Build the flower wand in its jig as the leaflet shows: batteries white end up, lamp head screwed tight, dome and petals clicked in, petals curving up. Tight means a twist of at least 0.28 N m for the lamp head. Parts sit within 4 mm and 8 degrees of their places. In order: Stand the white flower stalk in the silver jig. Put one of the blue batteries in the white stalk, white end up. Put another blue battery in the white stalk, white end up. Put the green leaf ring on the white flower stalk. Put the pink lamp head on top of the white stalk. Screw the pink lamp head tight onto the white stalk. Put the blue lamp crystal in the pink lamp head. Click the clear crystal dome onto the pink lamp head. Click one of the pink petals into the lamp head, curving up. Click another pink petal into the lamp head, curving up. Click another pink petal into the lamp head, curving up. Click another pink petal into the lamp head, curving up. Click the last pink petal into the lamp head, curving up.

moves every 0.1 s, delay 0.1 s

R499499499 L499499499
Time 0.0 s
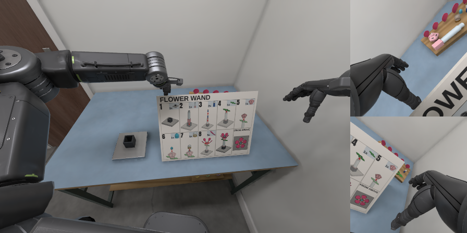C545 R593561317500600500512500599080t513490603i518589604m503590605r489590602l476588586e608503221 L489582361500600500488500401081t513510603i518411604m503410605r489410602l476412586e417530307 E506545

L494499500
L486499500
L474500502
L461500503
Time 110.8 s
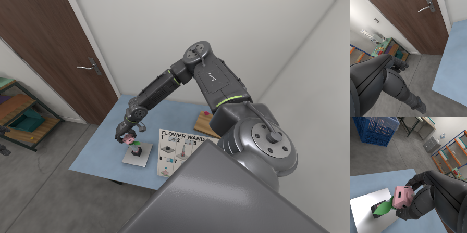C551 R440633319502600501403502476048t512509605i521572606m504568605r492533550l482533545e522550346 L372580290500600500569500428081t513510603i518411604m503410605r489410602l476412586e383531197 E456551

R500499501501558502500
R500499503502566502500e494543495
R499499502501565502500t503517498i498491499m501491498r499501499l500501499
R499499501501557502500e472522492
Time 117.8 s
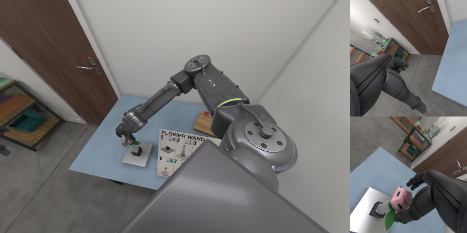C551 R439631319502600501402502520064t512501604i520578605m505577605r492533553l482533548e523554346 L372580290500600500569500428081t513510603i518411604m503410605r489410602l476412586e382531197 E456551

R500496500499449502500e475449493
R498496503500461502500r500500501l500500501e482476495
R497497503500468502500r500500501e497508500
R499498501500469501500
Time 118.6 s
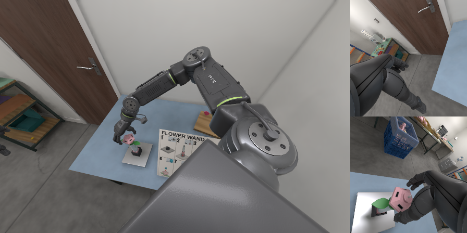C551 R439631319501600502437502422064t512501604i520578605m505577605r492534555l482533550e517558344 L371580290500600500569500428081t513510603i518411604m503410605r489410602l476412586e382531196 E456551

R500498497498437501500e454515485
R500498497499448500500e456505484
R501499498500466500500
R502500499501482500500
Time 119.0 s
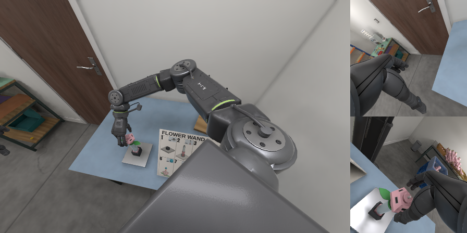C551 R440631319499600499502499400064t512501604i520578605m505577605r492534556l482533550e505561340 L372580290500600500569500428081t513510603i518411604m503410605r489410602l476412586e383531196 E456551

R502500500501493500500
hold
hold
hold
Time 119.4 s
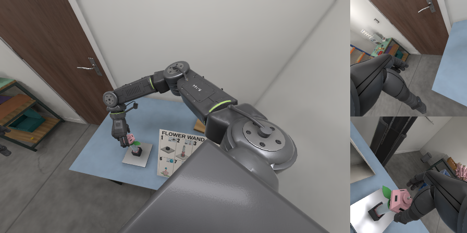C551 R440631319499600500512500401064t512501604i520578605m505577605r492534556l482533550e503562340 L372580290500600500569500428081t513510603i518411604m503410605r489410602l476412586e383531196 E456551

hold
Re498505499
Re501512499
R502502500500497500500t500505500i500495500m500496500
R502508500500490500500m500495500
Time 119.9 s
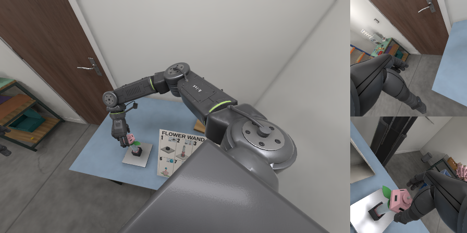C551 R440631319500600500512500401064t512501604i520578605m505577605r492534556l482533550e503563340 L372580290500600500569500428081t513510603i518411604m503410605r489410602l476412586e383531197 E456551

R502510500501486500500t500505500i500495500m500495500e484502493
R502508499501491499500t500505500i500495500m500495500e487499494
R501503500501504500500t500505500i500495500m500495500e497497500
R501500500500519500500t500501500i500495500m501495500e512498506
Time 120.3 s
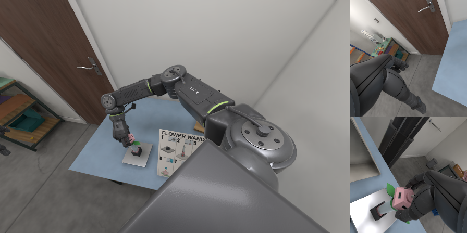C551 R440634319500600500522500402052t512506604i520571605m505570605r492534556l482533550e501564338 L372580290500600500569500428081t513510603i518411604m503410605r489410602l476412586e383531197 E456551

R501500500500535501500t500503500i500499500m500499500
R501500500500551501500t501510500i499496500m500497500r500500499l500500499
R501500501500564500500t502517499i499494500m500495499r500500497l500500498e545491516
R500500501500571500500t502518498i499492499m500493498l501500498
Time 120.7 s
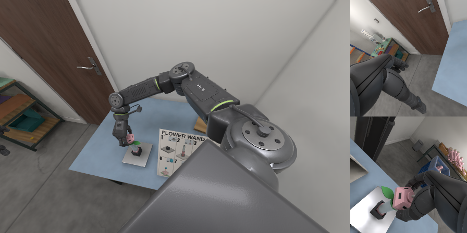C551 R440634319500600501481501402050t512507604i520570605m505570605r492534555l482533550e508563341 L372580290500600500569500428081t513510603i518411604m503410605r489410602l476412586e383531197 E456551

R500500500500568501500t502518498i499490499m500491498l501500498e532473510
R500500499499555502500r499500498l501500498
R501499499499541502500t502516498i498489499r499500498e502465501 Le500500501
R501500500499533502500r500500498l500500498e492464498
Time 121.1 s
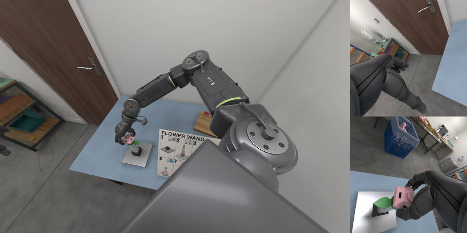C551 R439634320501600501420502440048t512509604i521571605m505570605r492534552l483533547e519555345 L371580290500600500569500428081t513510603i518411604m503410605r489410602l476412586e382531197 E456551

R501500500500530501500e487468496
R502500497499531500500t502517498r500500498l500500498
R502500497499538500500
R501500499500547500500e522545504
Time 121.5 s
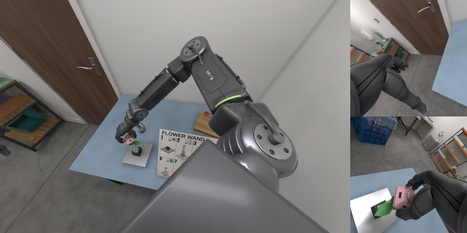C551 R440634319502600500403502477048t512509604i520570605m505569605r492534550l482533545e520548345 L372580290500600500569500428081t513510603i518411604m503410605r489410602l476412586e383531197 E456551

R500500503501558501500r500501498l500501499
R500500504502566502500e496544496
R500499502502565502500e482536493
R500499501502556502500t502516498i498491500e473523492
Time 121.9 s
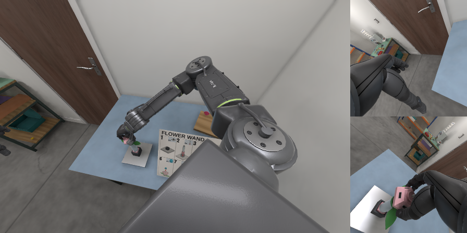C551 R439634319502600500407502536048t513509604i520570605m505569605r492535548l482534544e523560345 L371580290500600500569500428081t513510603i518411604m503410605r489410602l476412586e382531197 E456551

R501500500501540501500t501508500i499496500m500496500e474510493
Rt499500500i500500499m500501500
Rt500499500i500501500e488494498
R502498500t500499500i500502500m500502500
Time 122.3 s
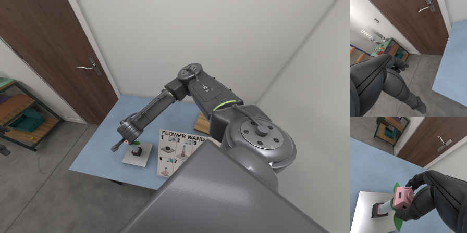C551 R439634320500600500431500573051t512507604i521571605m505570605r492535548l482534544e515565343 L372580290500600500569500428081t513510603i518411604m503410605r489410602l476412586e383531197 E456551

R502496501t501498500i500502500m500502500e494489500
R501492500t500497500i500503500m500503500
R501491500500494500500t500495500i499506500m500506500r500500502l500499502
R501492499500482500500i499505500r500499505l500499504
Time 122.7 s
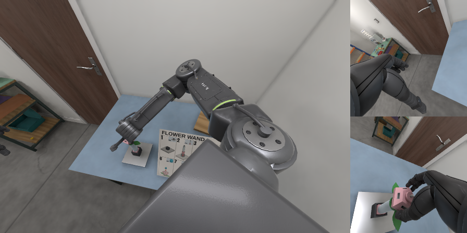C551 R439632320500600500430500572058t512504604i521576605m505574605r492535548l482533544e514561343 L372580290500600500569500428081t513510603i518411604m503410605r489410602l476412586e383531197 E456551

R501495499500465500500i499502500
R501497499500448499500m501501500r500500502
R502499499500437499500r500500502l500500501
R502499498499433500500l501500501e504458501 Le500499502
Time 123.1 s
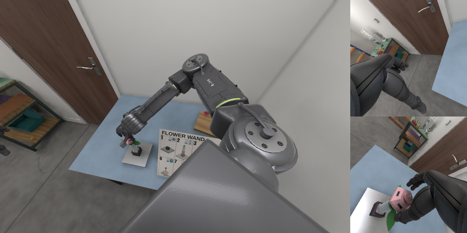C551 R439631320502600501407501538064t512501604i520578605m505577605r492534552l482533548e520558345 L372580290500600500569500428081t513510603i518411604m503410605r489410602l476412586e383531197 E456551

R501498498498440501500l501500501
R500496500498456502500r500500502l500500501e469443489
R498496502499471502500l500500501e468455487
R498497503501480502500l500500501
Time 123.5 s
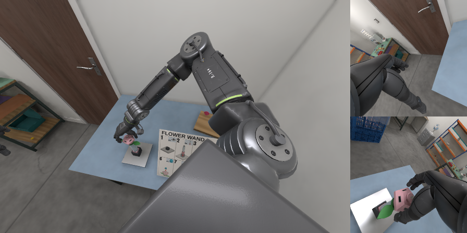C551 R440632319502600500405501470064t512501604i520578605m506577605r492534555l482532549e516539343 L372580290500600500569500428081t513510603i518411604m503410605r489410602l476412586e383531197 E456551

R499498502501482502500l500500501
R501499500500482501500
R503499500499481500500
R503499500500480500500
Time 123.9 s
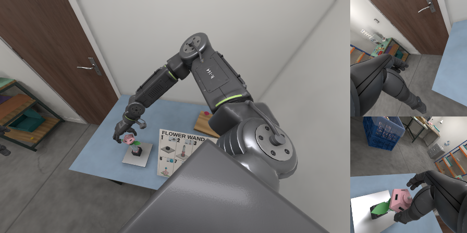C551 R439631319500600501412501453064t512501604i520578605m506577605r492534555l482532550e518543344 L372580290500600500569500428081t513510603i518411604m503410605r489410602l476412586e383531197 E456551

R502500499500467500500
R501500498500450500500
R501500498499437500500e471534492
R501499498499431500500
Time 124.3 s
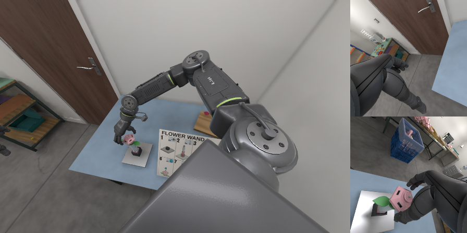C551 R440631320501600501447502415064t512501604i520578605m506577605r492534555l482532550e517558344 L372580290500600500569500428081t513510603i518411604m503410605r489410602l476412586e383531197 E456551

R501498498499438500500
R501498498499450500500e458505485
R501499498500468500500
R502499499500483500500
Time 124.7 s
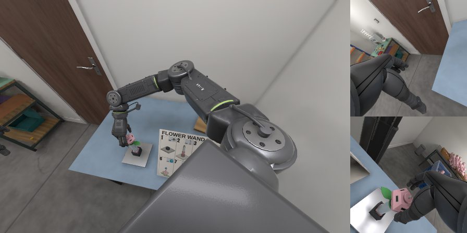C551 R440631319500600499506499400064t512501604i520578605m506577605r492534555l482532550e505561340 L372580290500600500569500428081t513510603i518411604m503410605r489410602l476412586e383531196 E456551

hold
hold
hold
hold
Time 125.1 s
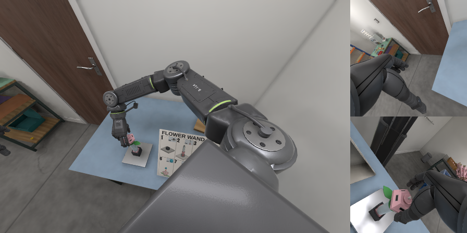C551 R440631319500600499512500401064t512501604i520578605m506577605r492534555l482532550e503561340 L372580290500600500569500428081t513510603i518411604m503410605r489410602l476412586e383531196 E456551

hold
R500505499501495500500t500502500i500497500m500498500e491499496
R500510498501491500500t500505500i500494500m500495500e485497493
R500510499501494500500t500505500i500494500e487497494
R501505499500502500500t500505500i500494500m500495500
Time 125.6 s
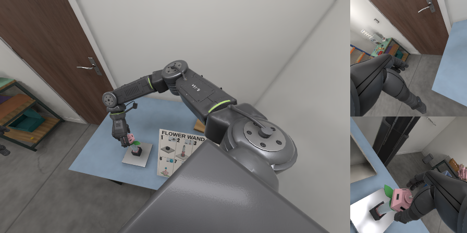C551 R440632319500600500516500401059t513503604i519575605m506575605r492534555l482532550e501560339 L372580290500600500569500428081t513510603i518411604m503410605r489410602l476412586e383530196 E456551

R501501500500515500500t500505500i500494500m500495500
R501500499500528501500t500499500i500499500m500495500
R501500500501544501500t501499500m500495500
R501500500501558501500t501501500i500499500m499500500
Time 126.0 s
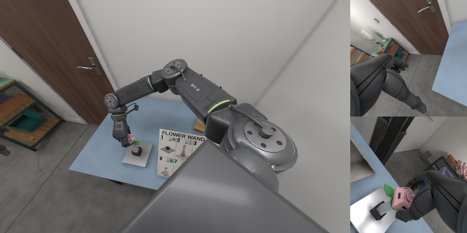C551 R440634319500600501499501400052t512505604i520571605m506569605r492534555l482532550e506560341 L372580290500600500569500428081t513510603i518411604m503410605r489410602l476412586e383531197 E456551

R501499501500568501500t501509500i500496500m500498499r500500499e541482514
R500499500499569501500t501516499i499492500m500495499r500500498l501500498 Le499504502
R501498500498555502500t501519499i499490500m500492499r500500497
R501498499499538502500t501517499i498489500
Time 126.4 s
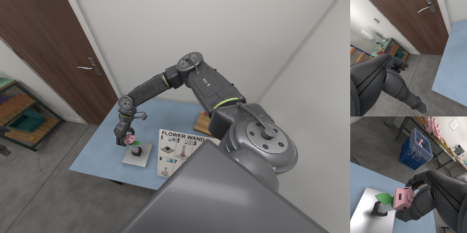C551 R439635319501600502431502428050t512507604i521571605m505569605r492534554l482532549e517552345 L372580290500600500569500428081t513510603i518411604m503410605r489410602l476412586e382532197 E456551

R500499499499524501500t502517498i498488499m500491498r500500498l501500498
R500499498500519500500r500500498
R500499500500517500500r500500498l500500498
R502499499500517500500t502518498i498490499r500500498l500500498e476468488
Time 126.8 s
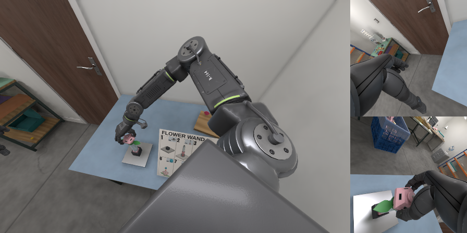C551 R439634319501600501412501453049t511507604i521570605m505568605r492534551l483533547e513541343 L372580290500600500569500428081t513510603i518411604m503410605r489410602l476412586e382531196 E456551

R502499497499516500500e499494499
R502499497500516500500r500500498l500501498
R502500498500526500500
R501500502501542500500
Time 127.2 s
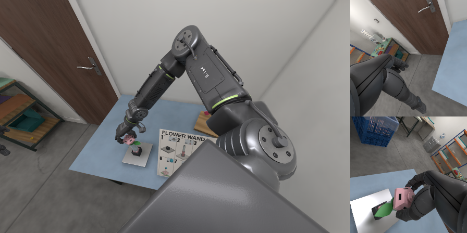C551 R440634319502600500405502470049t511507604i520570605m505568605r492533549l482533544e517544344 L372580290500600500569500428081t513510603i518411604m503410605r489410602l476412586e383531197 E456551

R501499504502557501500t503518498r499501499l500501499e526561505
R500499505502568502500e504550498
R500499504502568503500
R500499501502558502500
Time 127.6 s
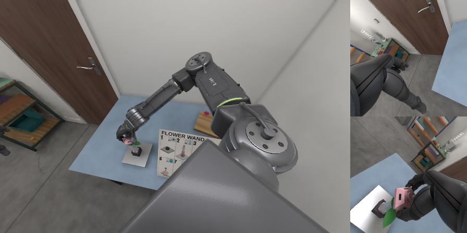C551 R439634319502600500403502523049t512507604i520570605m505568605r492534548l482534543e522559345 L372580290500600500569500428081t513510603i518411604m503410605r489410602l476412586e382531196 E456551

R501499500501543501500t501511500i499494500m500495500e474512493
R501499499501525500500t500502500i500499500m500499500
Rt500499500i500501500m500501500e485492498
Rt500499500i500502500
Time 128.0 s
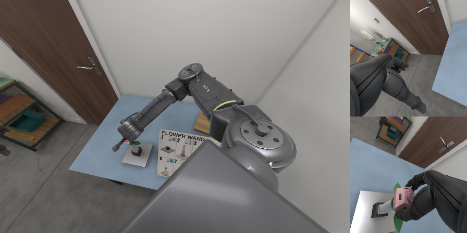C551 R439634320500600500431500572051t511506604i521571605m505568605r491534548l482534543e515565343 L372580290500600500569500428081t513510603i518411604m503410605r489410602l476412586e383531197 E456551

R502497499t501499500i500502500m500502500e494490500
R501493499t501498500i500502500m500503500e497490501
R501491499500495500500t501494500i499506500m500508500r500500502l500500501e502490502
R501491499500485500500t501496500r500498503l500499503e511491504
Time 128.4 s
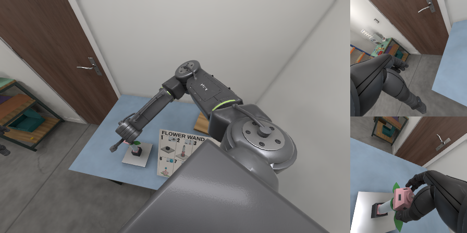C551 R439633320501600500432500573055t512504604i521573605m505571605r491534548l482534543e513562343 L372580290500600500569500428081t513510603i518411604m503410605r489410602l476412586e383531197 E456551

R501494499500470500500i499503500r500499505l500499502e521490506
R501497499500453500500r500500503l500499504
R502499499500439499500r500500502
R503500498499431499500r500500502l500500503e508459502 Le500500503
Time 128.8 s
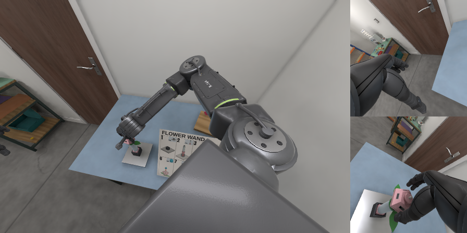C551 R439632319501600501410501543064t512501604i520578605m505577605r491533553l482533547e521557345 L372580290500600500569500428081t513510603i518411604m503410605r489410602l476412586e383531197 E456551

R502499497498435500500
R500496500498452502500
R499495501499468502500r500500501l501500501e465449485
R497496503500480502500r500501501e479475491
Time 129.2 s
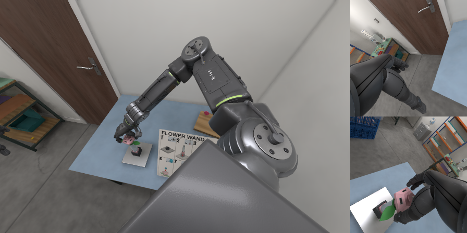C551 R440632318502600500403502475064t513500604i520578605m505577605r492533554l482533549e515539343 L372580290500600500569500428081t513510603i518411604m503410605r489410602l476412586e382531196 E456551

R498498502501484502500e502510502
R500499501501484501500
R503499500500483500500
R503499500500483500500e520539507 Le500500503
